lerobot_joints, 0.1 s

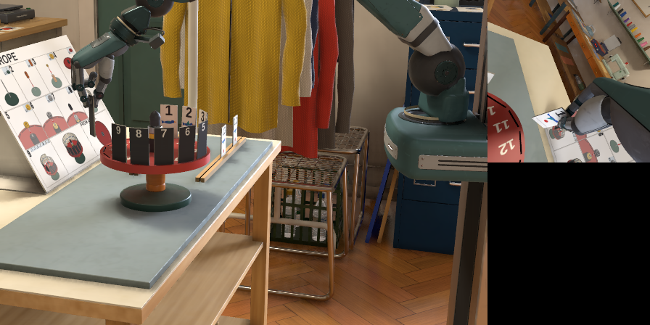R joints -12 38 75 26 -13, 749 151 200, 11 -12 -99, 93 37 6, 0, tips 15 41 125, 16 55 126, 7 44 69. Torso joints 600. Camera 363 1689 541, 5 -96 -28, -100 -6 2
{"j1.pos": -11.8, "j2.pos": 38.1, "j3.pos": 75.3, "j4.pos": 25.6, "j5.pos": -12.9, "grip.pos": 0, "thumb_x.pos": 15.0, "thumb_y.pos": 41.2, "thumb_z.pos": 124.7, "index_x.pos": 16.4, "index_y.pos": 54.6, "index_z.pos": 125.6, "middle_x.pos": 6.8, "middle_y.pos": 44.0, "middle_z.pos": 68.7, "t1.pos": 600.1}

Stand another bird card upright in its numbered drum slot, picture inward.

{"j1.pos": -16.0, "j2.pos": 40.2, "j3.pos": 72.4, "j4.pos": 25.2, "j5.pos": -11.3, "grip.pos": 1, "thumb_x.pos": 15.7, "thumb_y.pos": 46.5, "thumb_z.pos": 123.0, "index_x.pos": 17.2, "index_y.pos": 49.2, "index_z.pos": 123.9, "middle_x.pos": 6.3, "middle_y.pos": 44.0, "middle_z.pos": 69.3, "t1.pos": 600.1}
